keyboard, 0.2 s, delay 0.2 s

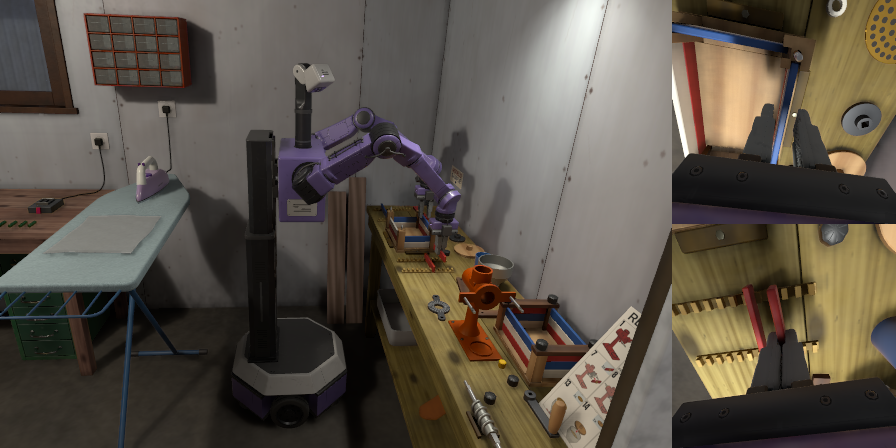R 409 693 1483, 0 100 0, 99 0 13, 6. L 399 657 1761, 0 100 0, 100 0 8, 24. Base. Camera 760, 1 38 93, 100 -4 0

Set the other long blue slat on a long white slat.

R> a1 r18 w1 q8 x6 L> a20 r4 w39
